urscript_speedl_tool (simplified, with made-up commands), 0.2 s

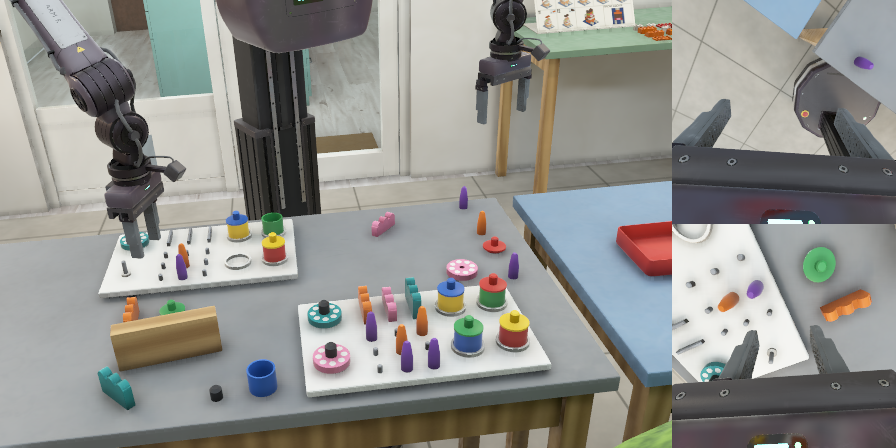R -364 578 1042, 0 100 0, -23 0 -97, 53. L 334 513 1433, 0 100 -1, -83 0 -56, 110. Base. Camera 686, -3 47 88, 100 5 0

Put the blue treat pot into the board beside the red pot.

right: speedl(in_tool([0.191, 0.143, -0.002, 0.01, 0.00, 0.12]), a=5)
right: rq_move(113)
left: speedl(in_tool([0.000, 0.000, 0.000, 0.00, 0.00, 0.00]), a=5)
left: rq_move(0)
set_base([0.000, 0.000, 0.00])
